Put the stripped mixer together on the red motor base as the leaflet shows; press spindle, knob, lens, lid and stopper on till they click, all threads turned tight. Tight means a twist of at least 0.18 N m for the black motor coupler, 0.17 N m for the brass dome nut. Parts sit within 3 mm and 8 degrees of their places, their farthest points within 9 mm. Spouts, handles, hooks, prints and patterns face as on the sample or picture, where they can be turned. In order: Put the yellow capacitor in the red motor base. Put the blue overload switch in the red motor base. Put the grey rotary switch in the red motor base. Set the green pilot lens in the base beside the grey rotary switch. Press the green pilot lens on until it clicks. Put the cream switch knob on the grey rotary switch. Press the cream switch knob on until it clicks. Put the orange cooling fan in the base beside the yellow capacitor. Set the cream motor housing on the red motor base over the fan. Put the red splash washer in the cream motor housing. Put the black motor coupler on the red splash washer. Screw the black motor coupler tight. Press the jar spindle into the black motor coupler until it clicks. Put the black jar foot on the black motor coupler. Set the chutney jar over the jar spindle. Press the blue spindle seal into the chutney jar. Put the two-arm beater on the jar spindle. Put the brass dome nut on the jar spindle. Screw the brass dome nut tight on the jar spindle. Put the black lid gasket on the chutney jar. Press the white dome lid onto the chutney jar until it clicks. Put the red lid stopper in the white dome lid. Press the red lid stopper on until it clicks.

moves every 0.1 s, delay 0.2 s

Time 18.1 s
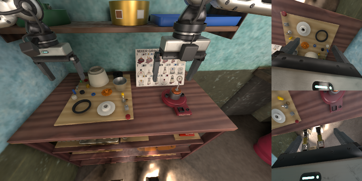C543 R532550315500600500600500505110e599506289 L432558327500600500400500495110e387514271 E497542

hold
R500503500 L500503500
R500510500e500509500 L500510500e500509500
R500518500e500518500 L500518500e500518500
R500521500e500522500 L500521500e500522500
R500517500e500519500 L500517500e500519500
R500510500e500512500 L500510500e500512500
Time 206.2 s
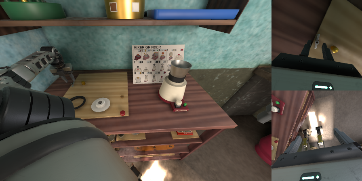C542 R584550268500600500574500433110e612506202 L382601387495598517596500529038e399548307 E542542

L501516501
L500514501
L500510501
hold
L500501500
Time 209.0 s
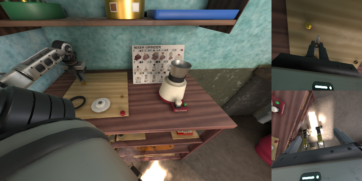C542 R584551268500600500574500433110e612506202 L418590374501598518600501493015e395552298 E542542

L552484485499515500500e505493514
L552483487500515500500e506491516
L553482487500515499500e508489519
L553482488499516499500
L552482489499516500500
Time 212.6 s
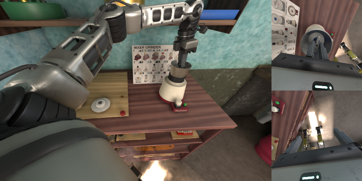C542 R584551268500600500574500433110e612506202 L560558360517598502508500400015e483512335 E542542

L499505500
L500503500
L500501500
hold
hold
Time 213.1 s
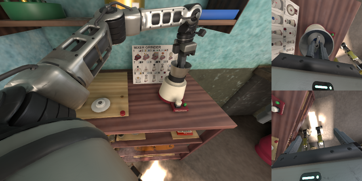C542 R584551268500600500574500433110e612506202 L560561360517598502508500400015e483513336 E542542

L500504500
L500510500
L500514500
L500513500
L500512500
L500514500
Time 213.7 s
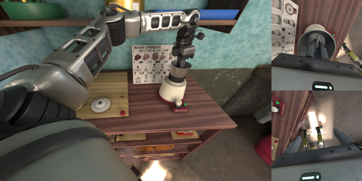C542 R584550268500600500574500433110e612506202 L561564360518598502508501400015e482514337 E542542

hold
hold
L498508500
L498502500
L499491498499499500500
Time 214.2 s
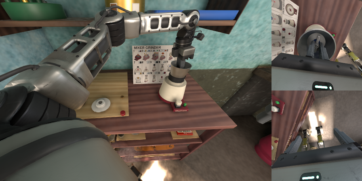C542 R584551268500600500574500433110e612506202 L560566360517598502508500400015e482515337 E542542

L500495497
L502500499499498501500
L503501501
L502501502500499500500
L500500502
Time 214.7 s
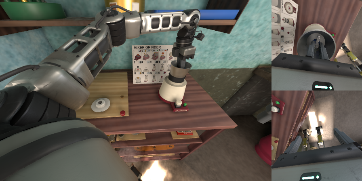C542 R584550268500600500574500433110e612506202 L561564359517599501511499401015e483514336 E542542

L498500502
L497500501
L498500500
L499501499
L500502499
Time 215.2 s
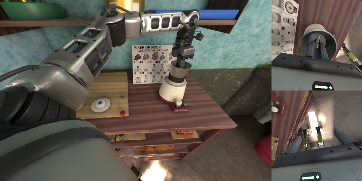C542 R584550268500600500574500433110e612506202 L560564360517598501511499401015e482515337 E542542

L501503499
hold
hold
hold
L500504500
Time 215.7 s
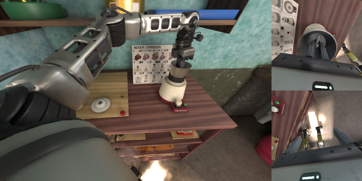C542 R584551268500600500574500433110e612506202 L560565360517599501511499401015e482515337 E542542

L500507500
L500506500
hold
hold
L500502500500499500513
hold
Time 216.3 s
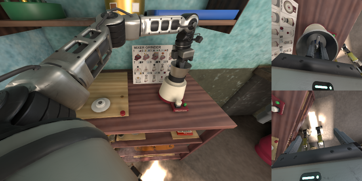C542 R584550268500600500574500433110e612506202 L560567360518598502511500401015e482516337 E542542

hold
hold
L500497500
L500493500
L500485500
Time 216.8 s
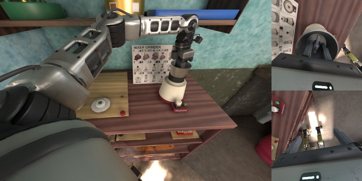C542 R584550268500600500574500433110e612506202 L560567359517598502512500401028e482516337 E542542

L500476500
L497470500
L493468499
L481474499499499501518
L465484498499497502500
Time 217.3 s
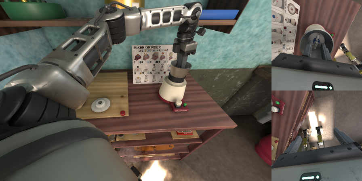C542 R584551268500600500574500433110e612506202 L559554359518598502512500401028e482511335 E542542

L453496498500495502500e454494506
L448506498500495502500e447499505
L447515498499495502500e447507504
L448522498499495502500e449512502
L450526499499496502500
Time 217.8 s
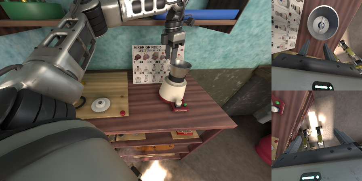C542 R584550268500600500574500433110e612506202 L538552359515599503519500402046e459509338 E542542

L450526500500496502500
L450527501500495502500
L451527501499495502500
L451527502499496502500
L450527503499496502500
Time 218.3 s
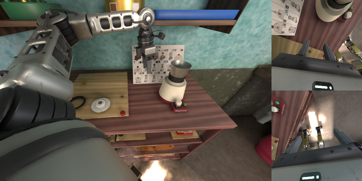C542 R584551268500600500574500433110e612506202 L511566358512599503527500404046e434519336 E542542

L450527505499495502500
L450527506499495502500
L450526507500496502500
L449524508500495502500
L448521510499495502500
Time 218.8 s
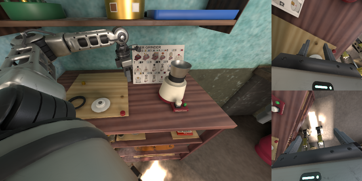C542 R584551268500600500574500433110e612506202 L485580361509600503535499406046e414531326 E542542

L448518512499495502500
L448516513500495502500e482517477
L447514514500495502500
L447512516499495502500
L446510518499495502500
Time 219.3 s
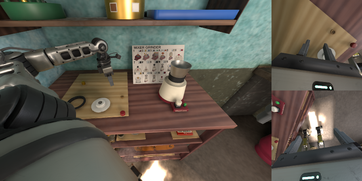C542 R584551268500600500574500433110e612506202 L457591367506600503544500410046e402540313 E542542

L447508519499495502500
L448506519500495502500
L448505520500495502500e500502500
L447505522500494502500e503501505
L449505522499495502500
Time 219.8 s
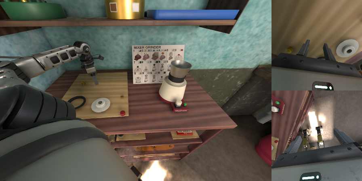C542 R584551268500600500574500433110e612506202 L426595378502600501552500415046e399542309 E542542

L452505521499495502500
L460504518500496502500
L472503513500497501500
L485501508
L495500504
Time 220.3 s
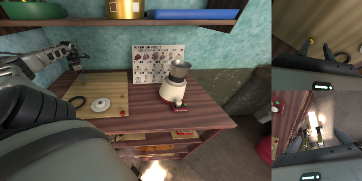C542 R584550268500600500574500433110e612506202 L404598387500600500559500419046e404538316 E542542

L499500501
hold
hold
L501504501
L501508501
L501514502501500501500
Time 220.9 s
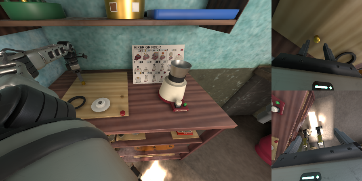C542 R584550268500600500574500433110e612506202 L401598388500600500560500420046e405538317 E542542

L500517502
L500515501
L500510500
L500505500
hold
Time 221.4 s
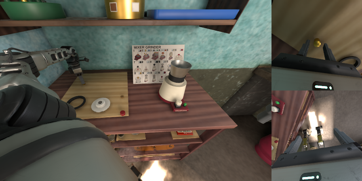C542 R584550268500600500574500433110e612506202 L401605389499600500560501420046e406538318 E542542

hold
L500500500500500500460
L500500500500500500460
L500500500500500500462
hold
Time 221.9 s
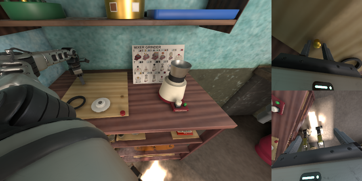C542 R584550268500600500574500433110e612506202 L401606389499600500560501420023e406538318 E542542

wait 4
L502496500
L505491499500498500500
L516486496500494499500
L527485493500490500500
L538487489500486500500
L546490487499483500500
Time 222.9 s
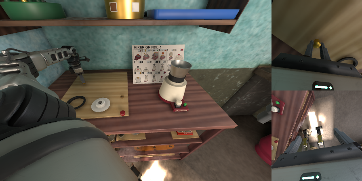C542 R584550268500600500574500433110e612506202 L408601387499600501566501425023e404538315 E542542

L550492484499481500500
L551492483500481499500
L550492483500481499500
L550492482499480499500
L551492482499480500500
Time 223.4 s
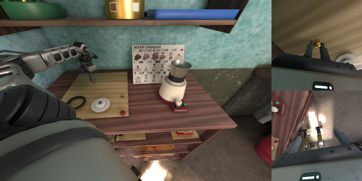C542 R584550268500600500574500433110e612506202 L431597380499600501585501447023e402538314 E542542

L551492482500481500500
L550491482500481499500
L550490482500480499500
L550489482499480500500
Re500500500 L550486483500481500500e521487520
